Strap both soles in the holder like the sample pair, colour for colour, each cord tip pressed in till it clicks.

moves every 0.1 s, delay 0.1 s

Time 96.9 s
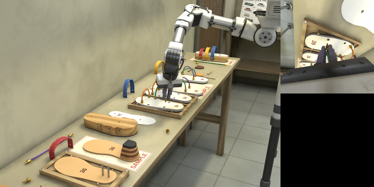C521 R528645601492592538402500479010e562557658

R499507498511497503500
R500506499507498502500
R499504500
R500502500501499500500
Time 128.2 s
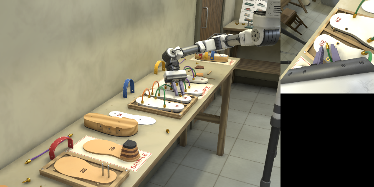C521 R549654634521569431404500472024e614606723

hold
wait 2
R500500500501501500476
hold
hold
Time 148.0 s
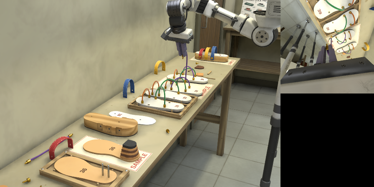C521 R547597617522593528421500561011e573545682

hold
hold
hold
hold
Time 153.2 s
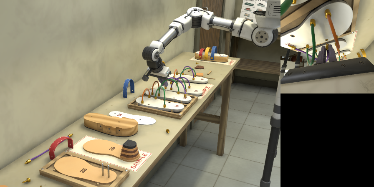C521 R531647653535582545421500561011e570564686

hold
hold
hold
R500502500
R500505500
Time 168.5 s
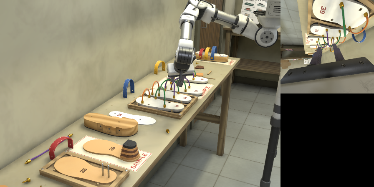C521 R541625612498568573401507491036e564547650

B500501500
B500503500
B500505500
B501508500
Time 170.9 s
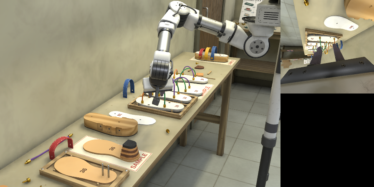C521 R513625563498568573401507491036e537547602

B502542500
B502543500
B503544500
B503545500
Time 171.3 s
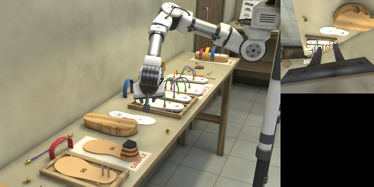C521 R504625547498568573401507491036e528547587

B502545500
B502546500
B503546500
B503546499
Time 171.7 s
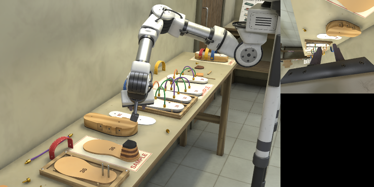C521 R494625530498568573401507491036e518547569

B503546499
B503546500
B502546500
B502546500
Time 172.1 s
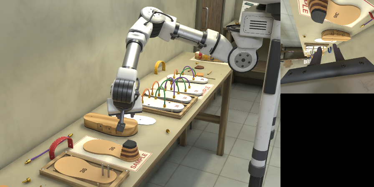C521 R485625515498568573401507491036e508547552

B503546500
B503546500
B503545500
B502544500
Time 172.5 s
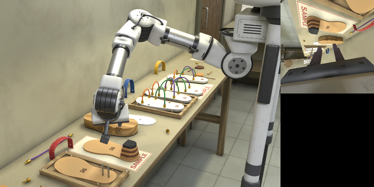C521 R474625495498568573401507491036e498547534

B502543500
B502542500
B503542500
B503541500
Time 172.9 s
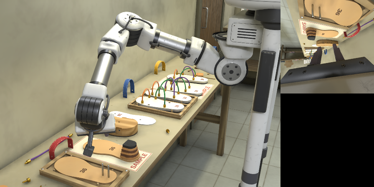C521 R465625479498568573401507491036e489547518

B502540499
B502538499
B502537500
B502536500
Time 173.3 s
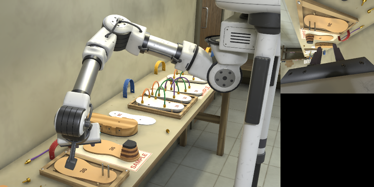C521 R456625464498568573401507491036e480547503

B502534500
B502533500
B502531500
B502530500
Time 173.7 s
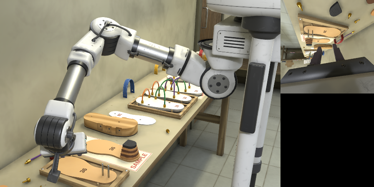C521 R449625451498568573401507491036e472547490

B502528500
B501526500
B501524500
B501522500
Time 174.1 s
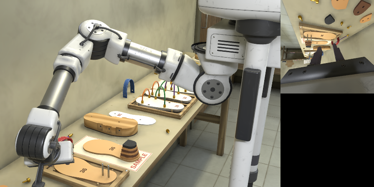C521 R443625441499568573401507491036e466547479

B501520500
B501518500
B501517500
B501515500
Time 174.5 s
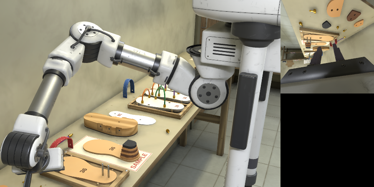C521 R439625433498568573401507491036e462547471

B501512500
B501510500
B500508500
B500506500
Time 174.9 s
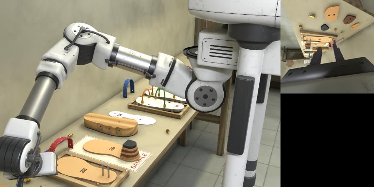C521 R436625429498568573401507491036e459547466

hold
hold
hold
hold
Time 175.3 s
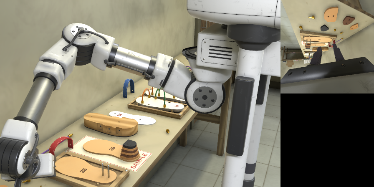C521 R436625428498568573401507491036e458547465

hold
R499500501499503500500
R498500504497506500500
R497500507495511500500
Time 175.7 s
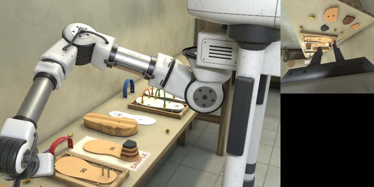C521 R435625428500569573401507493036e458547465

R495500510494516500500
R493500513492521501500
R492500515490526503500
R492500516489528504500
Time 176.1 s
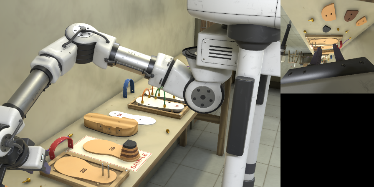C521 R433625433518577562402507520036e459549472

R493500516489529505500
R493500517489529506500
R493500516490529507500
R494501516491529509500
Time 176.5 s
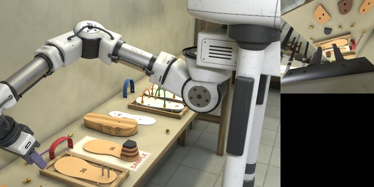C521 R430625440533587537419506559036e462549487

R494501516492529510500
R493501517493529510500
R493500516494529510500e520504536
R494500516495529511500e521505535
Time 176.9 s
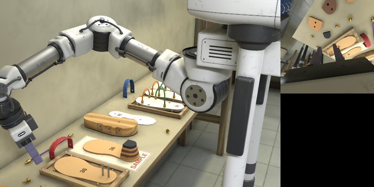C521 R427625447530595512452504588036e469548502

R494501516497529512500e523500531
R493501517498529512500e522505529
R493501516499529512500e522503526
R493501516501529512500e521496520
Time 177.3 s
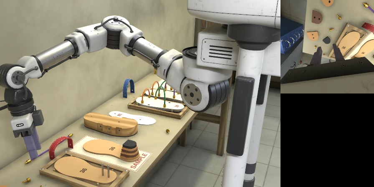C521 R424626454514599497493504600036e478550516

R494500516502529512500e519500518
R494500516503529512500e516499514
R494501517505530512500e512500510
R493501517506530511500e507500506
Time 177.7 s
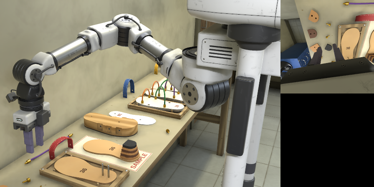C521 R421626461494600499536503593036e487549524

R493501516507529510500e502504503
R493500517508529509500e497504499
R494501516509530508500e493499494
R494502516510530507500e489494488
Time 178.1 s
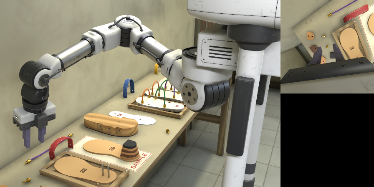C521 R418626469483597515573502569036e488550526

R493503517511529507500e485506489
R491507518512529505500e480511486
R489513518511530504500
R488520518512529502500
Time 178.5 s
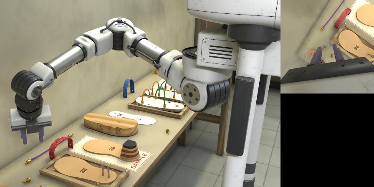C521 R414629476486591539595501531036e482552521

R487525519512529501500e472511471
R486529520512528500500
R485531520511525499500
R486532518509521498500
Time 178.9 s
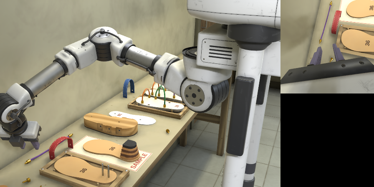C521 R409640485506582557599500489036e470557509

R487532516506516498500
R489528513504510499500
R491522510502505500500
R494515506
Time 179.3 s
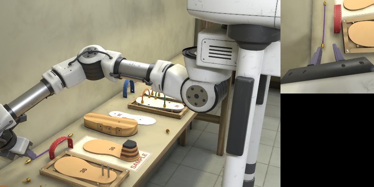C521 R403653491521576561595500468036e463570500

R496509504
R498504502
hold
hold
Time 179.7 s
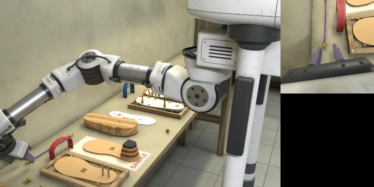C521 R402656493521576561595500468036e462574498

R500501500500500500488
R499502501500499500500
R499503503
R499503505500498500500
R498503505500498500500
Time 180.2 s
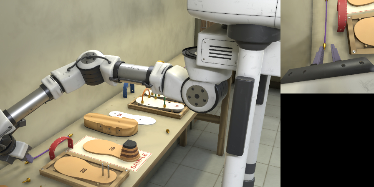C521 R402657494520576561595500469024e462574498

R498503504500498500500
R498503505500498500500
R498503505500498500500
R498503505500498500500
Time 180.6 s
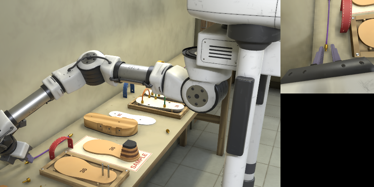C521 R401658496518576562596500472024e462574499

R498503504500498500500
R499503503
R500504502
R500505502
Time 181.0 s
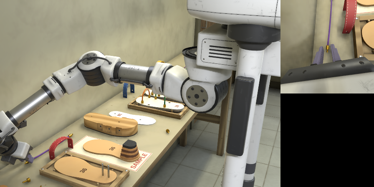C521 R400660497517576562597500474024e462575500

R500505501
R500504500
R499504501
R499506501
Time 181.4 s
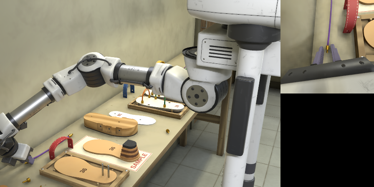C521 R400661498517576562596500474025e462576499

R500500500
hold
hold
hold
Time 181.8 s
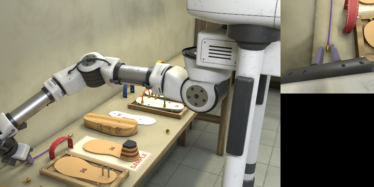C521 R400661498517576562596500474024e462576499

hold
hold
R500500500500500500476
hold
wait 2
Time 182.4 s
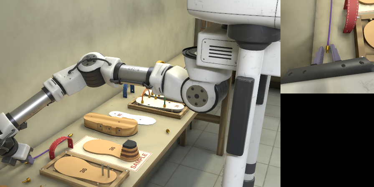C521 R400661498517576562596500474022e462576499

hold
hold
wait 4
R499498497
R498495492499501500500
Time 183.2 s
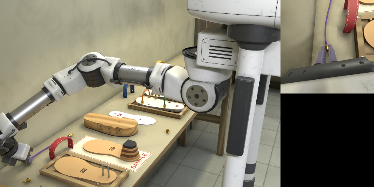C521 R400661498517576562596500474011e462576499

R495493483499504500500
R493493476500505500500
R490497469501506499500
R488500466500507499500
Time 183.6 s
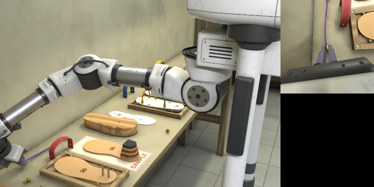C521 R398658490520577561595500468011e460576494

R488503468500507500500
R490505473500506501500
R493505481500504500500
R495505489500503500513
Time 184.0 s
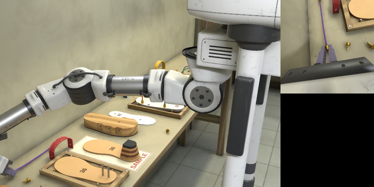C521 R393660477527577559591500459011e455582479

R498503495
hold
hold
hold
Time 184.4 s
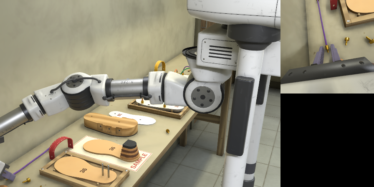C521 R393661475528576558590500457024e454585474

hold
R500499500
R500492498
R501483496
R505470494
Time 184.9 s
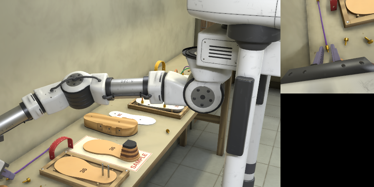C521 R393659474528576558590500457024e454584475

R510460492
R515455491e505465515
R517457491e507459510
R514468494e506465504
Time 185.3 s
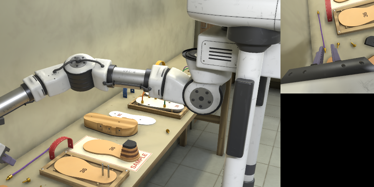C521 R397642470527577558591500457024e455572480

R509478496e504477501
R505491498500500499500
R501497499
R500500500
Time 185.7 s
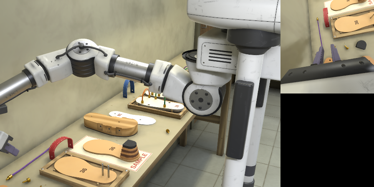C521 R401634469527577558591500458024e457561482

hold
R500500500500499500512
R499500500500497500500
R499499501500494500500
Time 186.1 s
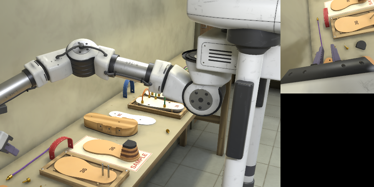C521 R401634469527577558591500459024e457561482

R499497502501489500500
R499495504502484500500
R498493505502478500500
R497492505503473500500
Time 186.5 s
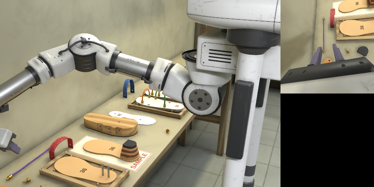C521 R400632470515575564597500477036e459558484

R497491505503471500500
R498492505503470500500e514483522
R498492505501470500500e517490531
R498493505499470500500e519501540
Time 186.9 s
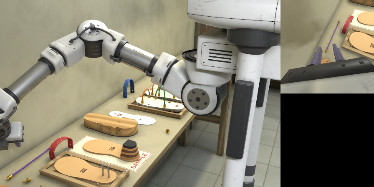C521 R399629472486573567598500521036e464549491

R499494504497470499500e522510546
R500496503494471497500e525506543
R501498503492472494500e527509541
R502499502490473491500e527515539
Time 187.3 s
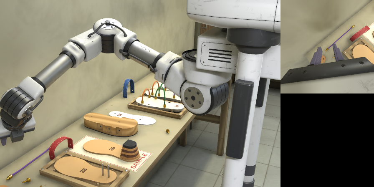C521 R399626474462578550579500561036e473551509

R503501502490473490500
R503500501492473490500
R503500500494472490500
R502500500496471492500
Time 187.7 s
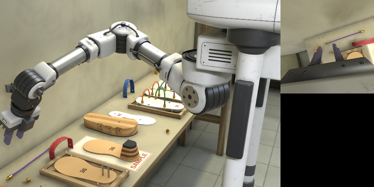C521 R400626474460589522548500588036e484555524

R502501501498471495500
R502500501500470498500
R502500500501469500500
R502500499500469502500
